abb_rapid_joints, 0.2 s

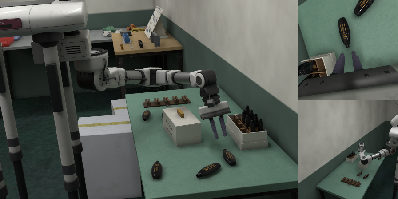R joints -48 75 85 117 102 81 26, 707 -147 70, 16 -31 -94, -98 3 -18, 22. Torso joints 644. Base. Camera 306 -1492 708, 9 94 -33, 99 -12 -6
MoveAbsJ [-47.9,75.4,84.7,116.6,102.4,80.5,26.3], vmax, fine, tool0;
g_MoveTo 22.2;
Set_torso [643.7];
Set_base [0.0,0.0,0.0];

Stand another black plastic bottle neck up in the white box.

MoveAbsJ [-47.8,75.5,84.7,116.4,102.3,80.6,26.2], vmax, fine, tool0;
Set_base [-0.1,0.0,0.0];
